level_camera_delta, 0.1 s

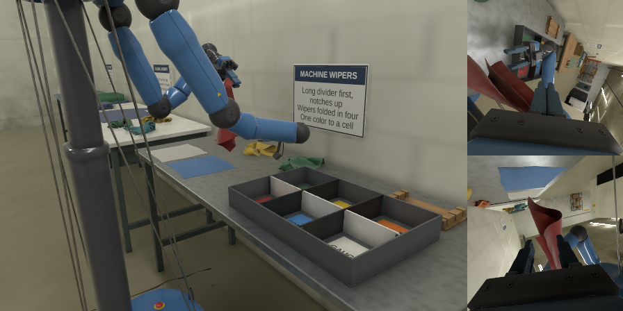R 48 303 1322, -79 9 61, -61 0 -79, 46. L 5 112 1367, 50 56 -66, 33 -83 -45, 6. Base. Camera 512, -1 29 96, 100 5 0

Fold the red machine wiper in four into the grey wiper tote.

R482502510500494500500 L500500500500500500494 B500500500
